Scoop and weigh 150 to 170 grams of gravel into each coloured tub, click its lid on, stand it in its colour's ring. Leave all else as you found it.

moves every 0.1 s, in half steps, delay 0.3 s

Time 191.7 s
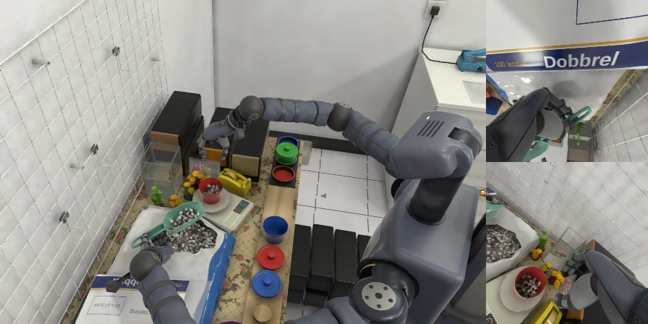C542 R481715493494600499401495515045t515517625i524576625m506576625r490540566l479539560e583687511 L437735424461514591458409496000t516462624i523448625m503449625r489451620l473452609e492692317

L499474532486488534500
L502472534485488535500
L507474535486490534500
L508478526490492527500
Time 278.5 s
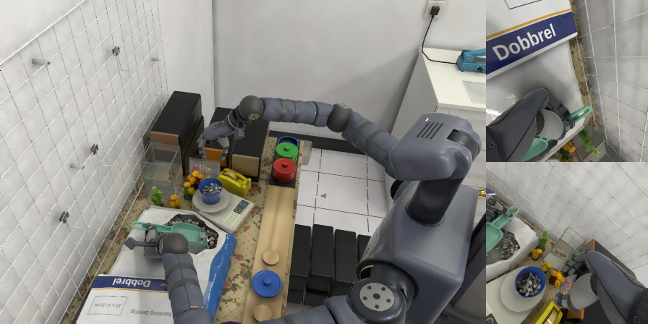C542 R481715493495600498401495515044t515517624i524576625m506577625r491540566l479539560e583687511 L435738434469518593526407526000t518460623i517446625m505448626r489449620l473449609e490696325

L501492475511484471500
L505490480512486470500e503492483
L509492485513488468500
L510492487516488467500
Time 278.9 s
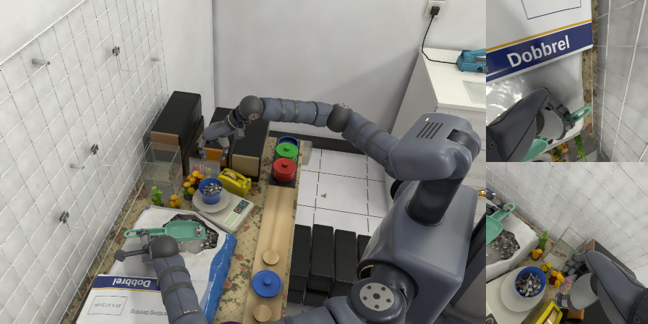C542 R481715493495600498401495515044t515517624i524576625m506577625r491540566l479539560e583688511 L432737428462518591505402522000t518460623i517446625m505448626r488449620l473449609e490696322

L515494491517488466500
L520492494517488466500
L521492496516490467500
L518494497513492475500t502472486i502518491
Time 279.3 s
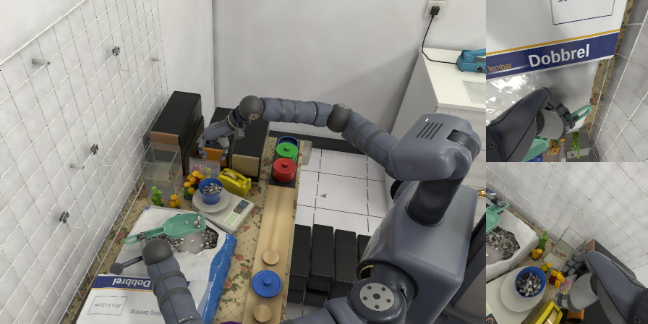C542 R481715493495600498401495515044t515517624i524576625m506577625r491540566l479539560e583688511 L434736425458519589483402512000t518460623i517446625m505448626r488449620l473449609e491695319

L513496498509494482500
L507496500
L502496504500498500500
L497490512497496512500
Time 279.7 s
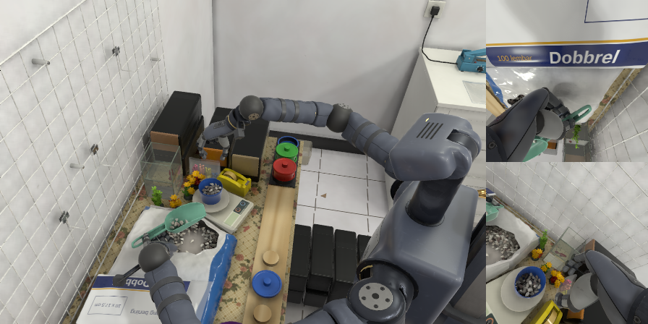C542 R481715493495600498401495515044t515517624i524576625m506577625r491540566l479539560e583688511 L438734424455518587461408499000t518460623i519446625m505448626r488449620l473449609e492697317

L496486521491492523500i496519491
L497480528487490532500
L497476536485490535500
L500474538485488535500
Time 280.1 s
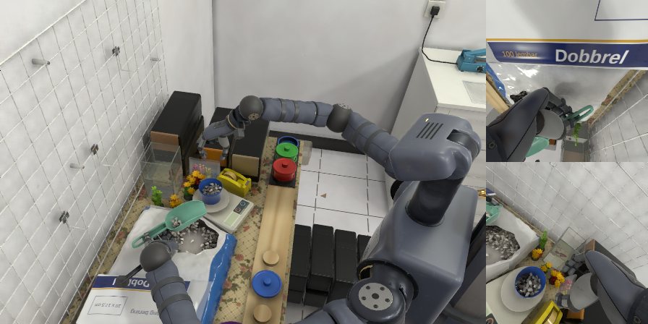C542 R481715493495600498401495515044t515517624i524576625m506577625r491540566l479539560e583688511 L438733425453518586460408497000t520460623i524447625m505448626r488449620l474449609e492696317

L504476535487488532500
L505480526491492525500
L502488515494494517500
L501494506
